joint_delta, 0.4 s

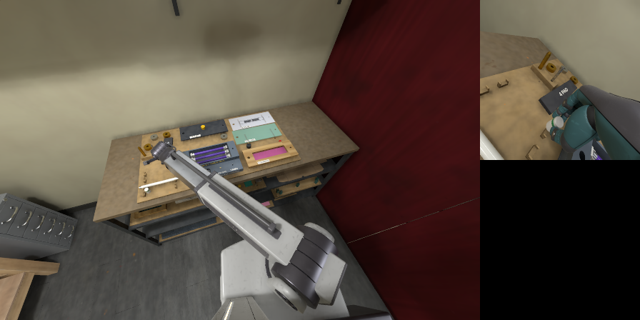R joints -45 84 181 -16 -50 28, 611 525 918, 0 0 -100, 92 40 0, 12, tips 15 33 122, 24 60 122, 7 60 123, -8 28 65, -17 31 57. Torso joints 686. Base. Camera 27 166 1658, 60 -6 -80, -9 -100 0

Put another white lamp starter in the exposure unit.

R522510416439451610488t502520492i498490497m499489495r500500499l501500501 B500500500
